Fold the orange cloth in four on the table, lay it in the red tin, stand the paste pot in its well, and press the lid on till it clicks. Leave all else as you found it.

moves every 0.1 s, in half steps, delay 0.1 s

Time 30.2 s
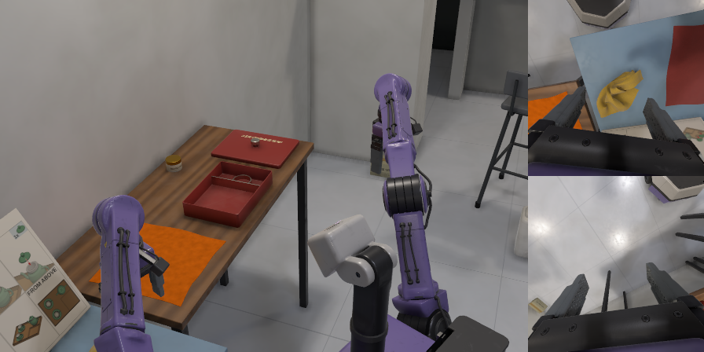C532 R575711599500600500430500429094e569684520 L427708467500600500430500429094e445687392

hold
R500496500 L500498500
R500490500e500490500 L500490500e500490500
R500480500e500478500 L500478500e500478500
R500466500e498464499 L500466500e498466499
R501454498e500454500 L500456500e500454500
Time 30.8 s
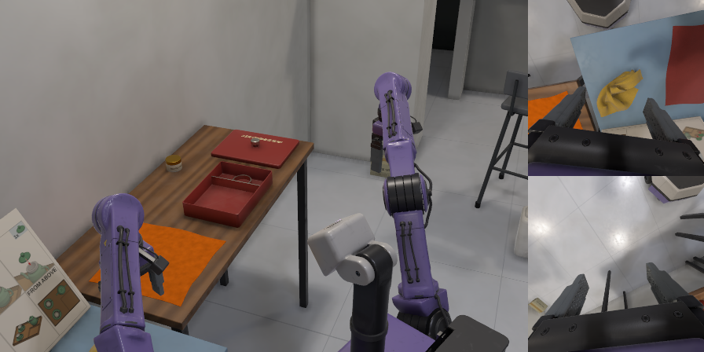C532 R575709599500600500430500429094e569681521 L427705467500600500430500429094e445684393

R500442500e502450501 L500444500e502446501
R500434500e505448504 L500434500e507440504
R500434500e505448504 L501434498e507440504
R500440500e503448503 L501440498e504444501
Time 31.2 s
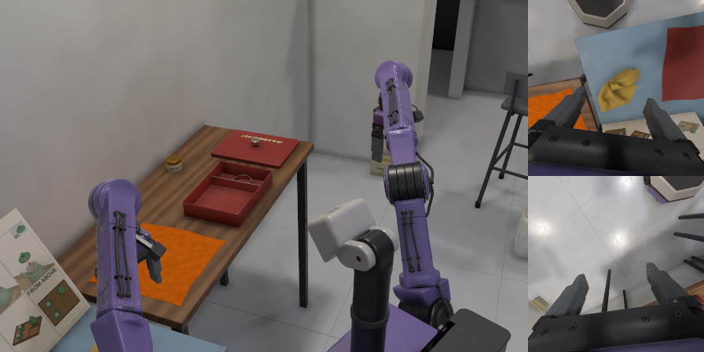C532 R575699599500600500430500429094e570672521 L427696467500600500430500429094e446675393

R500444500e502448501 L500444500e502446501
R500446500e500448500 L498446499e500446500
R500448500e500446500 L500448500e500448500
R500448500e500446500 L500446500e500448500
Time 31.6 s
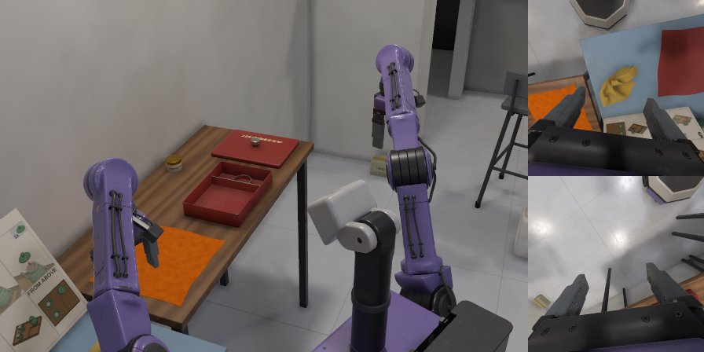C532 R575689599500600500430500429094e570664521 L427686467500600500430500429094e446666393

R500448500e498446499 L500448500e498448499
R500446500e500446500 L500446500e500446500
R500448500e498446499 L500450500e498448499
R500446500e500446500 L500446500e500446500
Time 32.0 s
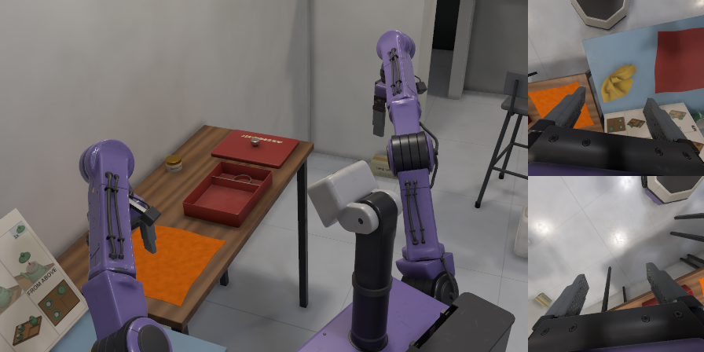C532 R575680599500600500430500429094e570655521 L427677467500600500430500429094e446657393

R500446500e500446500 L500446500e500446500
R500444500e500446500 L500444500e500446500
R500446500e500446500 L500446500e500446500
R500448500e498446499 L500448500e498448499
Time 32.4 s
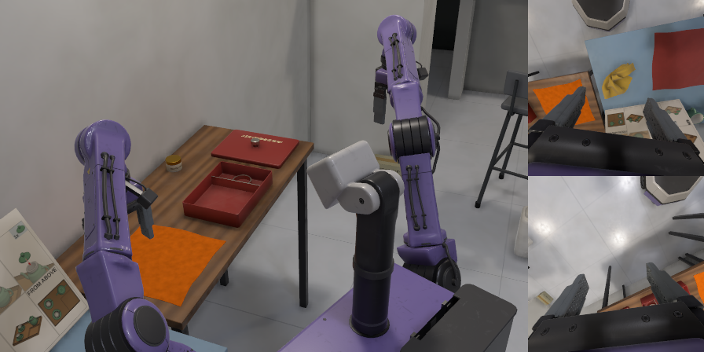C532 R575671599500600500430500429094e570645521 L427668467500600500430500429094e446648393

R500448500e500446500 L500448500e498446499
R500448500e498446499 L500448500e498446499
R500446500e500444500 L498446499e498446499
R501444498e500444500 L500444497e500446500
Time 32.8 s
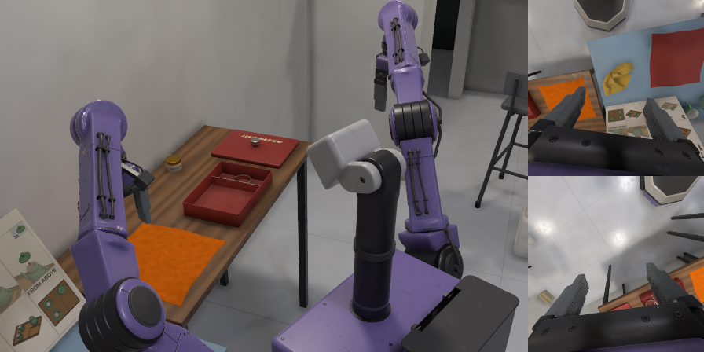C532 R575662599500600500430500429094e570636521 L427659467500600500430500429094e446639393

R501446498e500444497 L501448498e498446499
R501454498e497444495 L500454500e495450496
R500466500e494450495 L500466500e494460495
R500478500e495468496 L500478500e494474498
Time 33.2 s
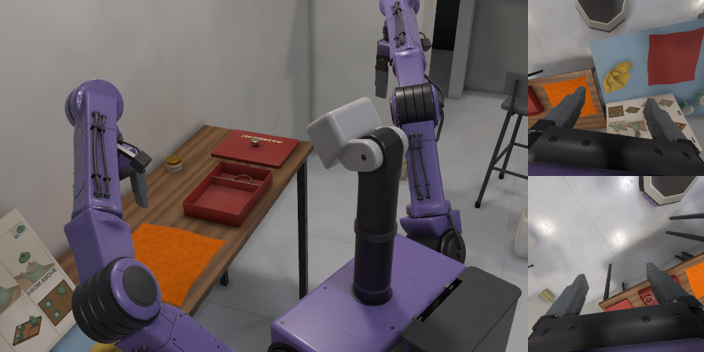C532 R575654599500600500430500429094e569627521 L427651467500600500430500429094e445630393

hold
hold
hold
R474518481500490500497 L503520505500512500497
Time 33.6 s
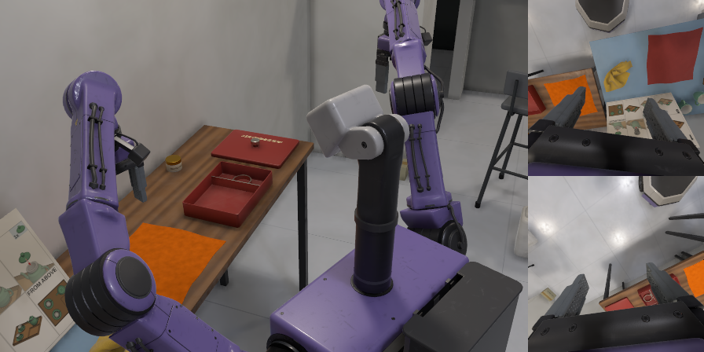C532 R575652599500600500430500429094e569625520 L427649467500600500430500429094e445629392

R449538461500478500493 L506542508500524500492
R426558439500466500500 L508568512500538500500
R414566429500460500496 L507578511500544500496
R409570425500458500500 L510584513501546498500e450550495
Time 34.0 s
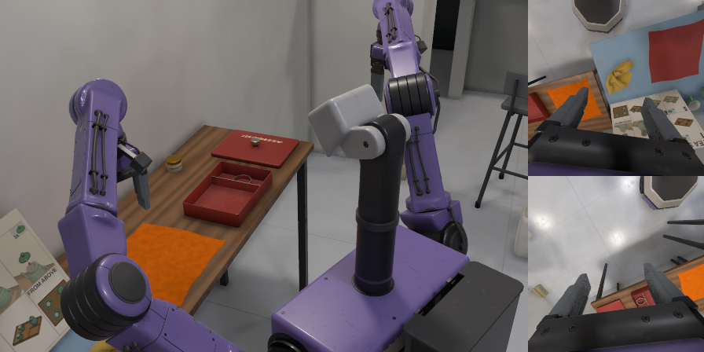C532 R567659593500600500440500420083e561620509 L428656468500600500420500439082e439633391

R410574426500458500495e441486415 L513582516500548500495e450552498
R410574426500458500500e445494419 L514584517500548500500
R409574425500458500496e449498424 L513584519500548500496
R407574424500458500500e458504429 L513586516501548498500
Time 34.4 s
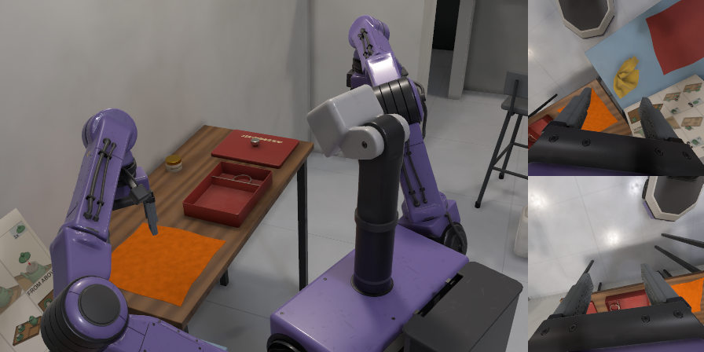C532 R551671581500600500461500408074e552619495 L430671471500600500407499464073e432642391

R407574424500456500496e462506433 L513584516501546498496
R409574425497456500500 L513584516501546498500
R410574426497458500496e492500450 L513584516500546500495
R410574426499458502500e513492462 L513584516500548500500
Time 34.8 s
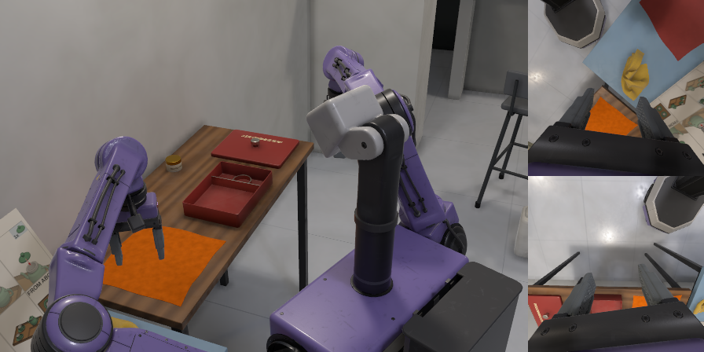C532 R536684568500600500486500401066e546620484 L432685474500600500400500491064e426651393

R412572428499458502496e514494467 L513584516502548501496
R432554444499468502500 L514584517500548500500
R460530467500482500500 L513580516500544500500
L508556512500532500500
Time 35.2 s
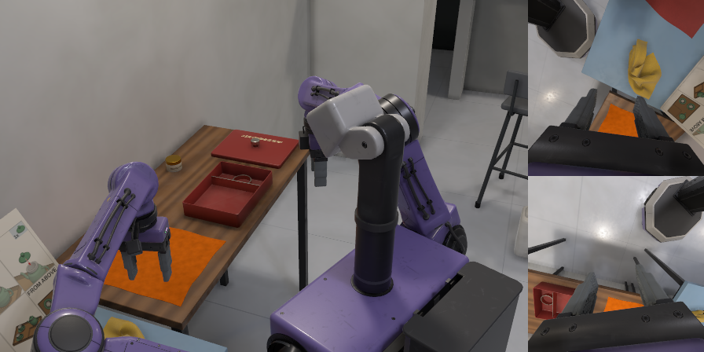C532 R522695557500600500507500400062e547619479 L434699476500600500402500519060e422659395

R497502497
hold
hold
hold
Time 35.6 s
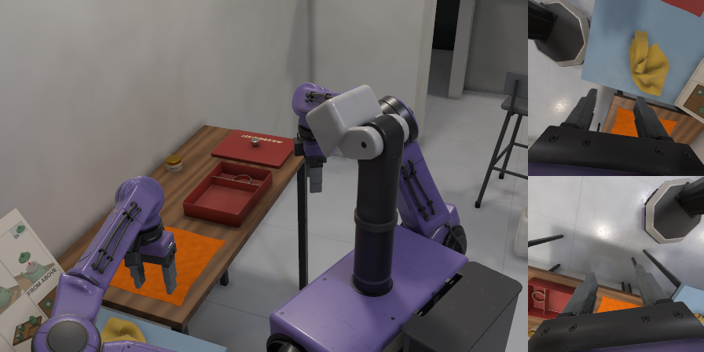C532 R521696556500600500509500400062e547619479 L435705478500600500404500529060e421661396

L500500500
R500502500
R495508496496496499500
R486520486493492496500e500498518
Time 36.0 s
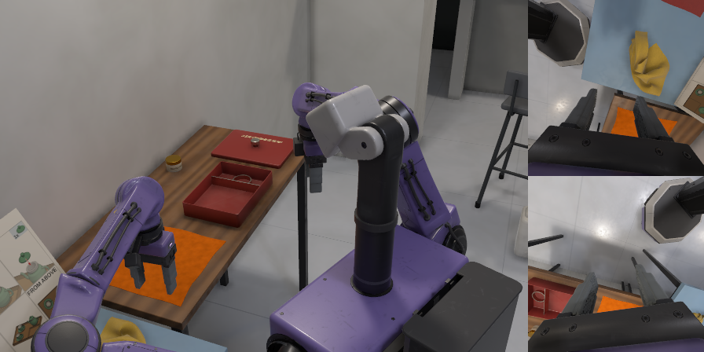C532 R521696556500600500509500400062e547619479 L435705478500600500404500529060e421661396

R470536473485488493500e501498530 L500500500
R456552459480482489500e501500543
R445564444476476488500e501504555
R433572427470470489500e501506568
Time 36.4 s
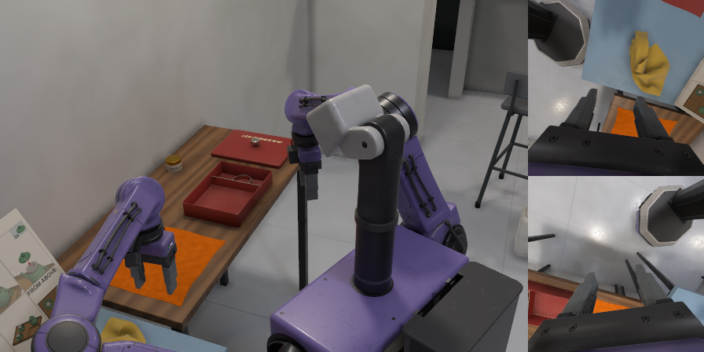C532 R516702551505600492516491402062e547619486 L435705478500600500404500529060e421661396

R426572411468464489500e503510578
R419566394465460492500e506514588
R415552383467458496500e508520594
R413536376467458502500e511526600
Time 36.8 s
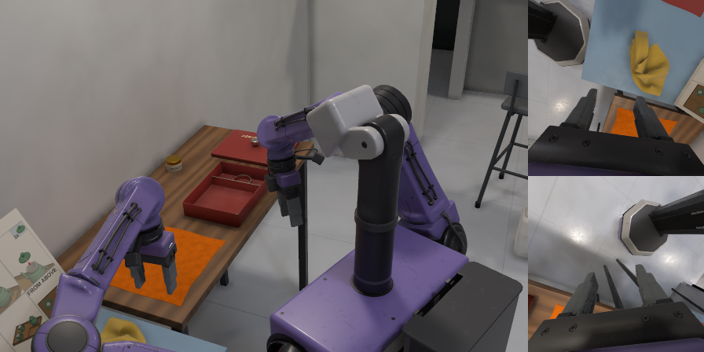C532 R503714536515596476535472411062e547622499 L435705478500600500404500529060e421661396

R418518376469458506500e514534602
R429502385475460508500e516542604
R446490401482462509500e519550603
R462482427494464508500e521556600
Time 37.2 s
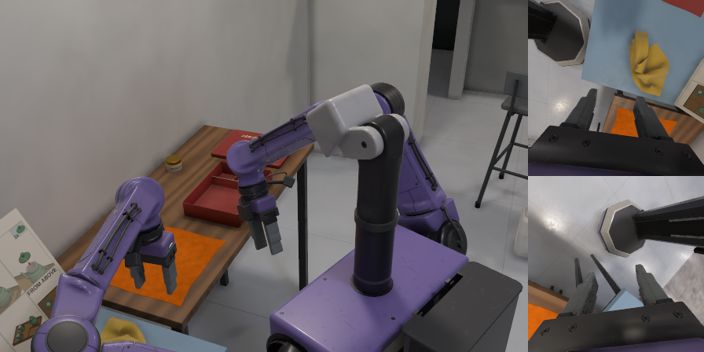C532 R490718516521591465556459428062e549628516 L435705478500600500404500529060e421661396

R476482454505468507500e522562596
R481482485518476510500e524566590
R481482513527484514500e526568581
R478478533532492521500e530566571
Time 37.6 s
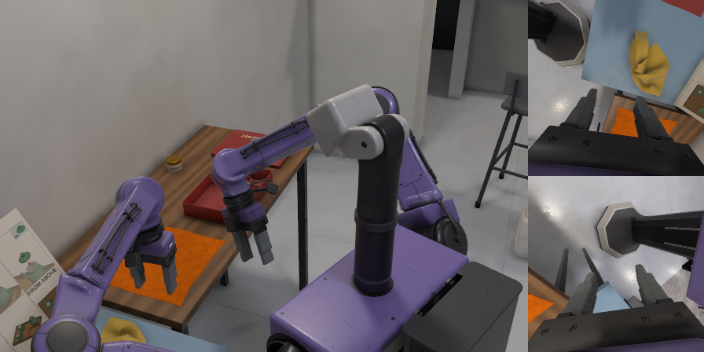C532 R486715508523593473569464437062e553638531 L435705478500600500404500529060e421661396

R473474545532500524500e529560560
R472470552531506525500e527554548
R474470551528510526500e522546539
R477474546523510522500e520536529
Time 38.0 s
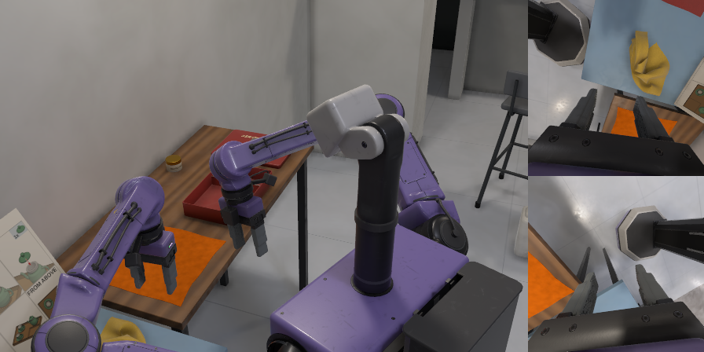C532 R481710516510599490573486433062e558648540 L435705478500600500404500529060e421661396

R484480536517508517500e515526520
R491486524510506510500e510514510
Re506508505
hold
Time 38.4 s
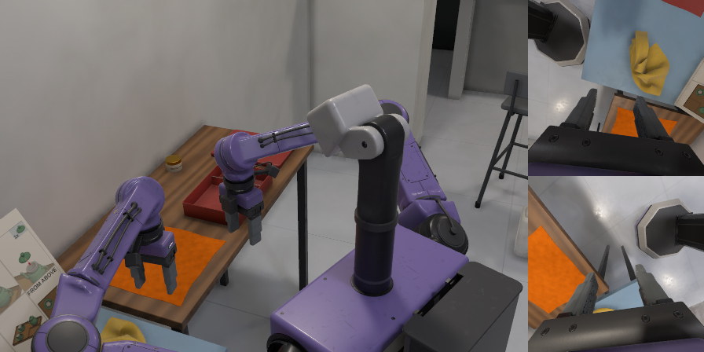C532 R479707522500600499570499429062e560651543 L435705478500600500404500529060e421661396

hold
hold
B500500499
B500500496
B501500489
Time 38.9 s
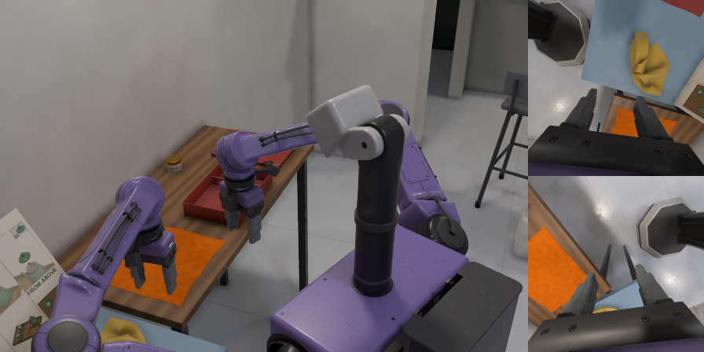C532 R479707522500600500570500428062e560651543 L435705478500600500404500529060e421661396

R500500500 B502500481
B502500473
B502500466
R502500501 L502500501 B503500460
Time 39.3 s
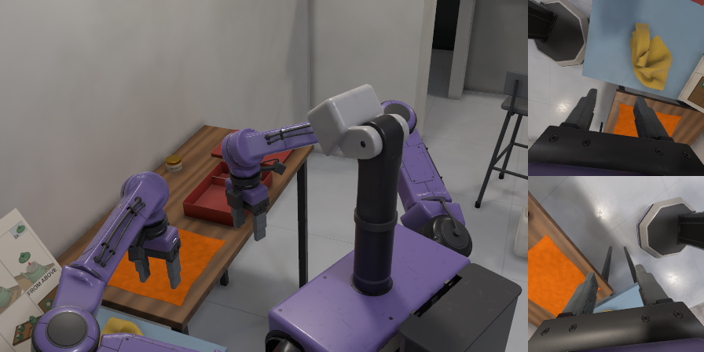C532 R484707526500600500566500425062e568651542 L438705485500600500406500534060e419661405

B504500453
R502500501 B504500447
L501500503 B504500441
B505500436
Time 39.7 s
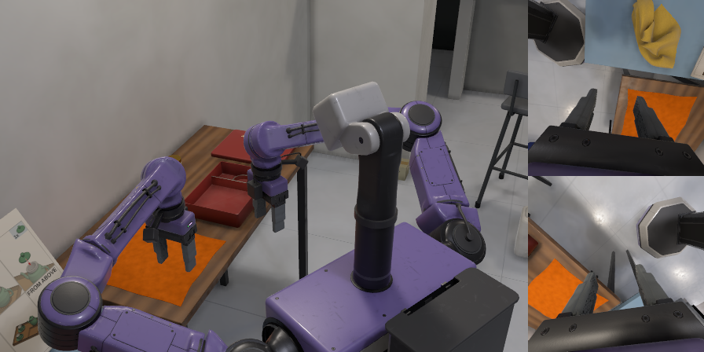C532 R498707535500600500555500416062e584651539 L446705500500600500412500547060e416661425

B505500431
R502500501 L502500501 B506500426
L502500501500502500500 B506500422
B506500419
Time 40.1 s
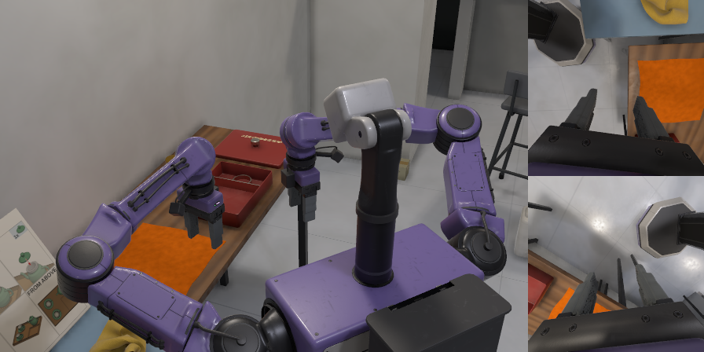C532 R519707544500600500537500407062e605651530 L462705520500600500423500564060e418661454

B506499416
B507499413
B507499412
R502500500 B507499411
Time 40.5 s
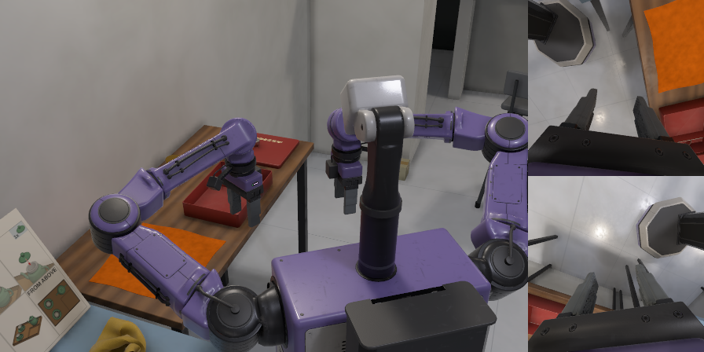C532 R547707549500600500513500401062e627652515 L486705540500600500441500581060e427661486

B507499410
B507499410
B506499411
B506499413
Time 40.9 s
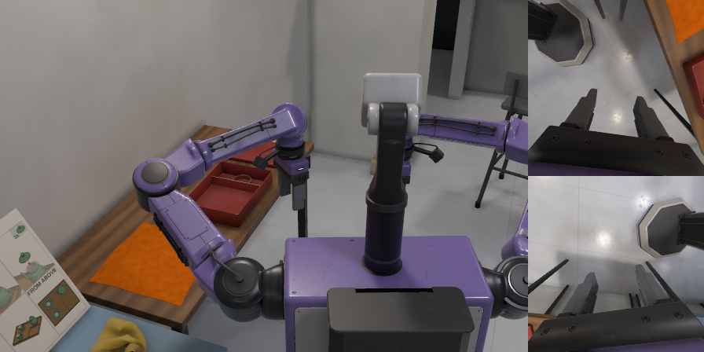C532 R577707547500600500488500401062e646652493 L515705553500600500464500593060e445661516

B506499415
B507499417
B506499420
B506499424
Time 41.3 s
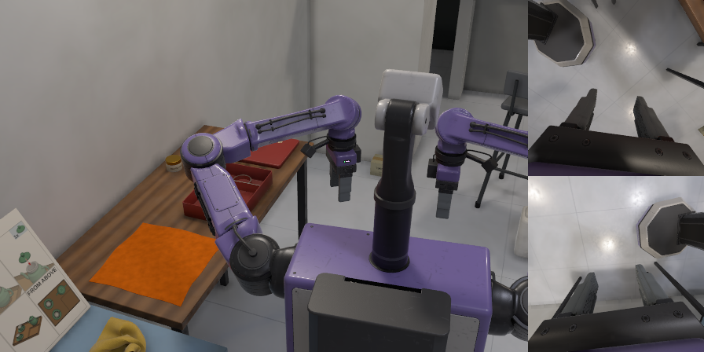C532 R604707537500600500464500407062e658652469 L545705559500600500487500599060e468661540

B505499429
R497498499 B505499434
B504500439
B504500444
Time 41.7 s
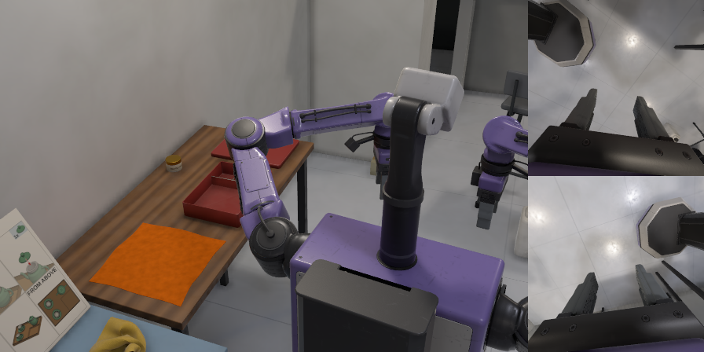C532 R623707525500600500446500416062e663651448 L571705558500600500507500600060e490661554

B504500450
B504500456
L497500500 B503500463
R499500501 B502500470
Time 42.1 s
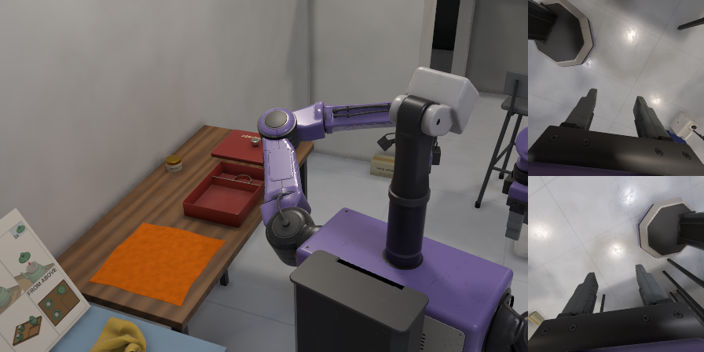C532 R636707515500600500435500424062e664651434 L588705554500600500521500598060e506661561

B501500477
B501500484
R497500500 L499500501500498500500 B500500492
L499500502 B501500499
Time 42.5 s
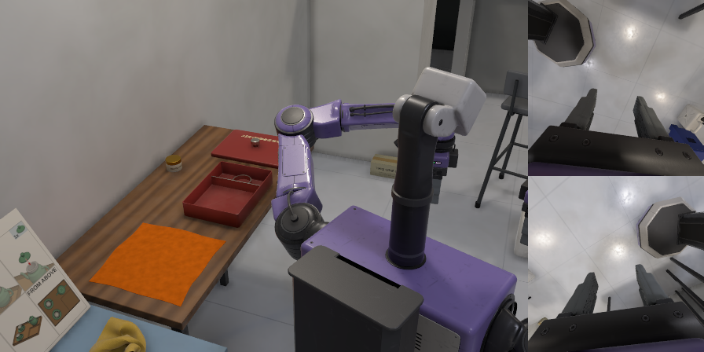C532 R640707509500600500431500428062e663651429 L595705552500600500527500596060e512661563

B502500506
B504500512
B506500519
B509500525
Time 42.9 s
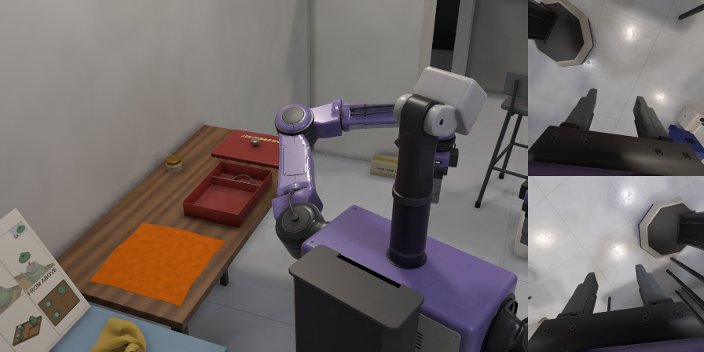C532 R639707512500600500432500427062e665651433 L593705554500600500524500597060e510661563

R500500503 L499500501 B511500531
B514500537
B516500543
R499500501 L499500501 B517500548
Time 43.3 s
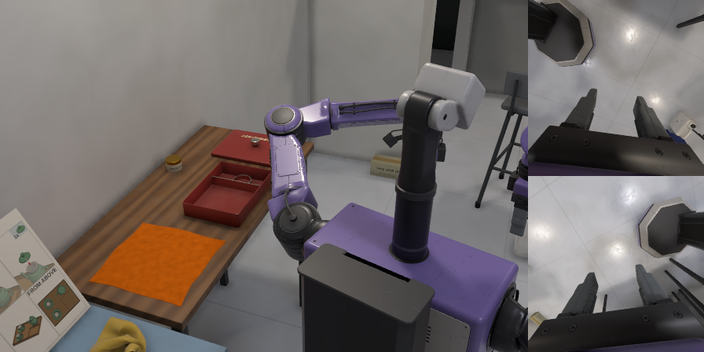C532 R636707524500600500439500421062e668651449 L586705561500600500515500599060e501661564

B519501553
B521501558
R498500501 B523501563
B524501567
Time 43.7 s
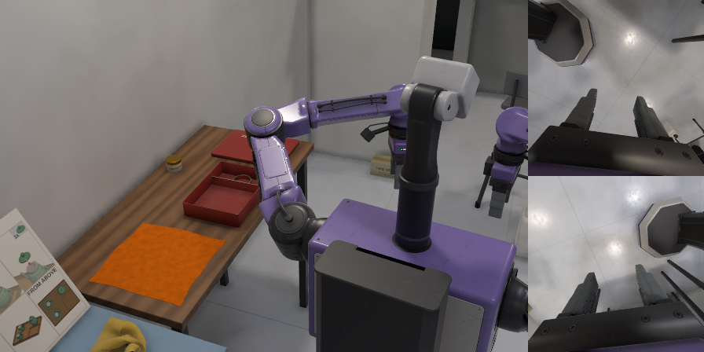C532 R627707543500600500452500413062e670651475 L572705572500600500500500600060e487661561

R498500501 L498500501 B526502572
B528502576
B529502579
B530502582
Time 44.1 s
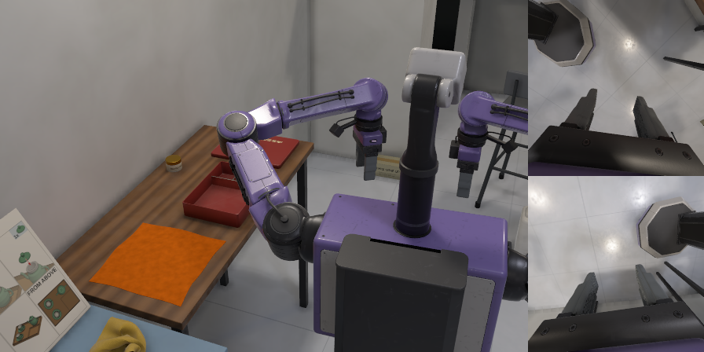C532 R611707566500600500470500405062e667651509 L551705584500600500480500598060e470661556

B530503586
B531503588
L498500499 B532503588
B533503589
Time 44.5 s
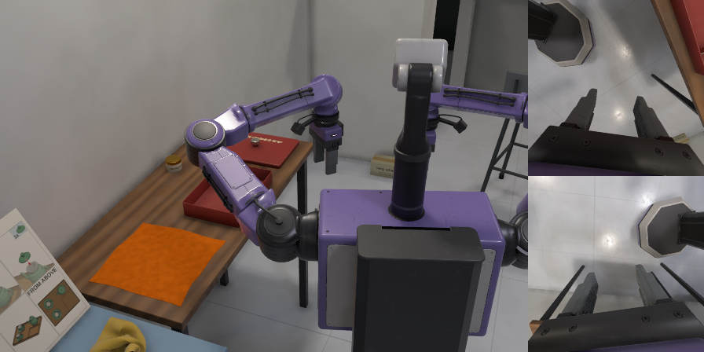C532 R586707588500600500494500400062e654651547 L524705591500600500457500590060e452661544

R498500500 B534503591
R498500500 B534503591
B534503591
B533503591
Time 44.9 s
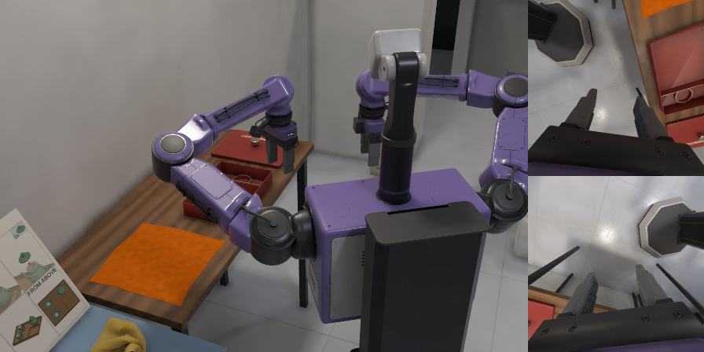C532 R554707605500600500520500402062e631651583 L494705592500600500435500576060e436661528

B533503590
B533503588
B533503587
B532503585
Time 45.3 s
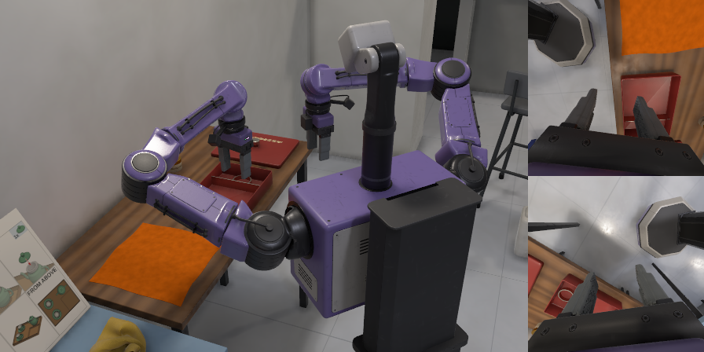C532 R520707613500600500544500410062e599651611 L465705584500600500418500557060e425661508

B531503583
B530503580
B529503577
B528503573
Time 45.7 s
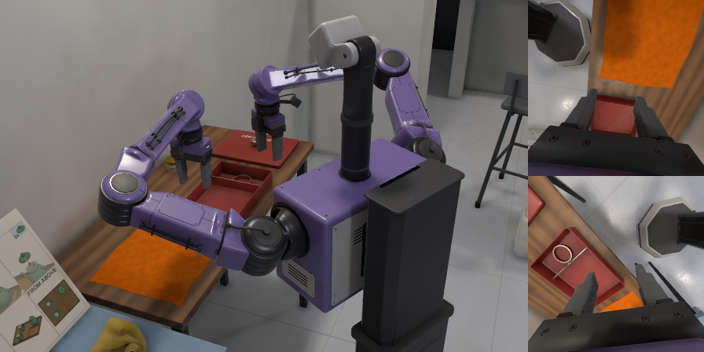C532 R486707612500600500565500424062e565651629 L440705571500600500407500536060e420661488

B526502569
B524502565
R503498500 B523502562
B522502559
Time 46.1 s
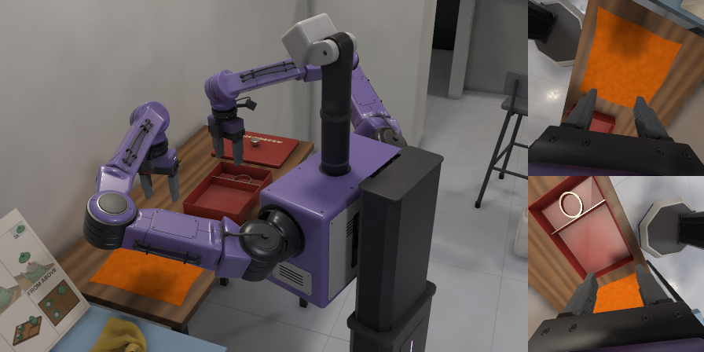C532 R460707606500600500578500438062e534651638 L422705557500600500401500517060e419661471

B520502553
B518502548
L501498502 B516502543
R503500500 B513502537
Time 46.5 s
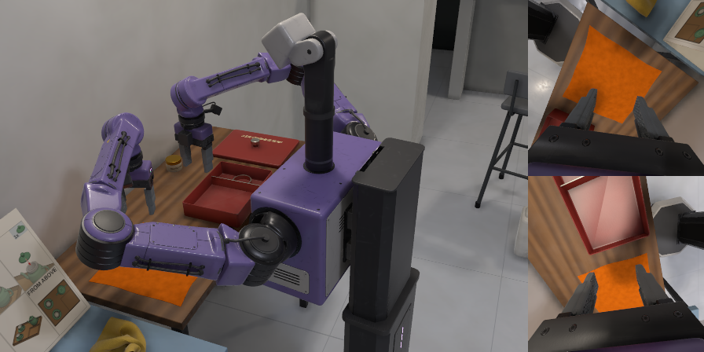C532 R441707598500600500587500450062e511651640 L411705543500600500400500501060e421661459

B511501531
L503500501 B509501526
B507501521
L501500502 B505501515
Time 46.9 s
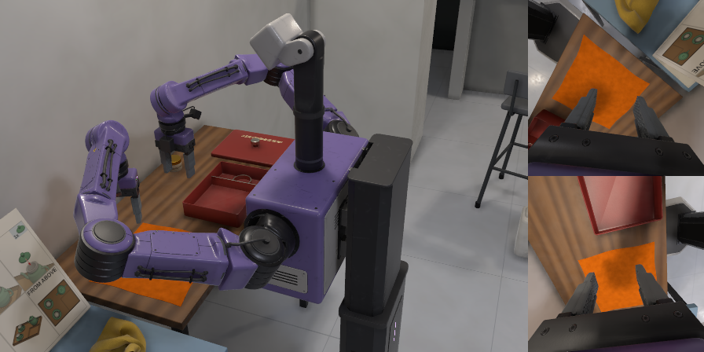C532 R431707592500600500591500458062e499651640 L406705535500600500400500493060e422661453

R503498501 B503501509
hold
hold
hold
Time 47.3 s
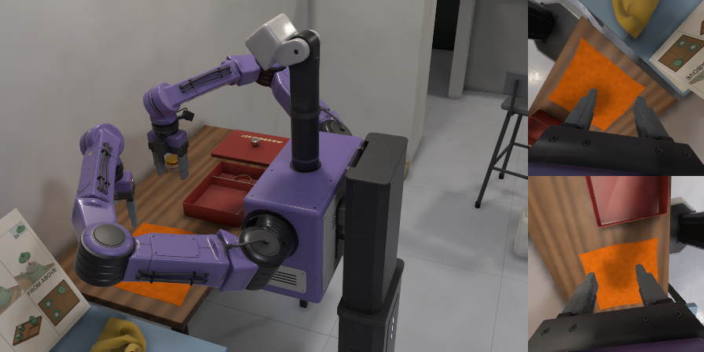C532 R429707591500600500591500460062e496651640 L404705533500600500400500491060e423661452

R500500500
L500500500
hold
hold
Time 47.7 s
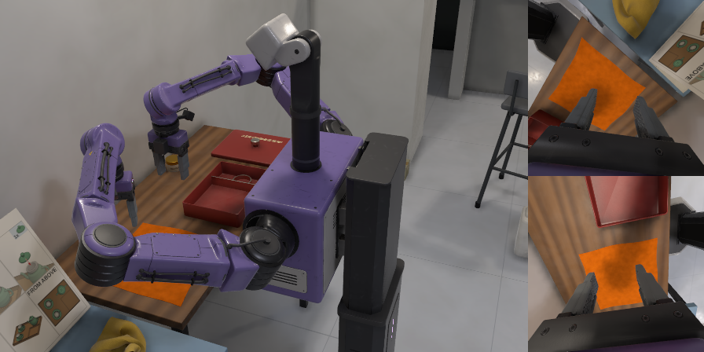C532 R429707590500600500592500460062e496651640 L405705533500600500400500491060e423661452

R501528497500498500496 L504532503500512500496 B500500500
R498560492500498500489 L506564503500524500490
R496594489500496500500 L507600505500536500500
R493608488500496500494e473548508 L507614505500542500495e484570495
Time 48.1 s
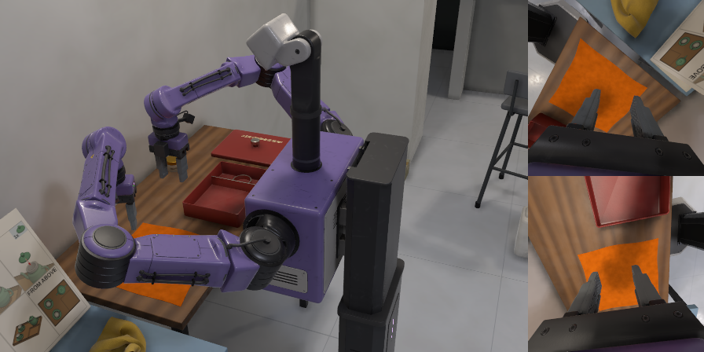C532 R429712590500600500592500461051e494654641 L405711533500600500400500499050e421665452

R495616487500496500500e470558507 L508622507500546500500
R497614486500496500497 L510620506500546500497
R498600488 L510606506502540499500
R499580489499496503500 L507586505503532501500
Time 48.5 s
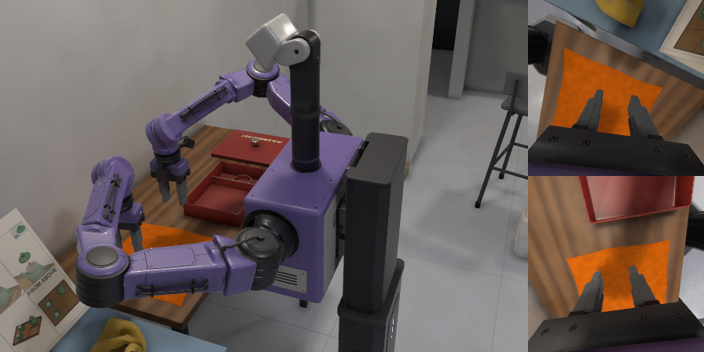C532 R428732587501600500593499463042e489663641 L407731534500600499403500525042e419677452

R499550494 L506554503503520501500
hold
R500506500500500500500
hold
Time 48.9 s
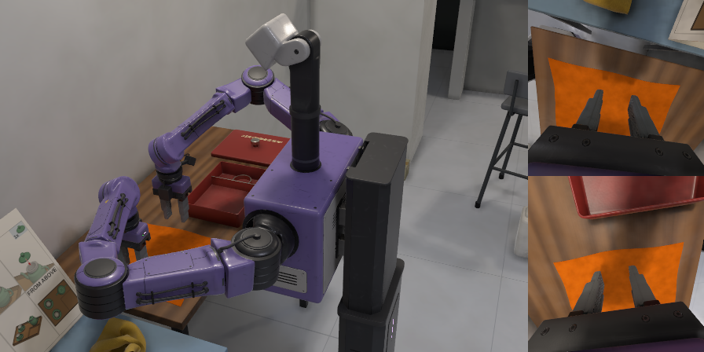C532 R427740586500600500593500464042e488666641 L408740535500600500407500536042e418681452

hold
hold
R502526499500502500500 L498526501500502500500
R504552498500504500503e492528502 L496552502500504500503e495530503
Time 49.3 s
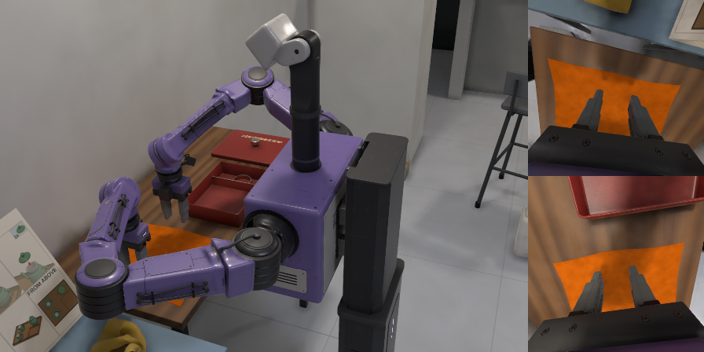C532 R427741586500600500593500464042e488666641 L407741535500600501407500536042e418681452

R504566498e491536505 L496566502e497538506
R502560499 L498560501
R502548499 L500548500500502500500
R504540498 L502540499
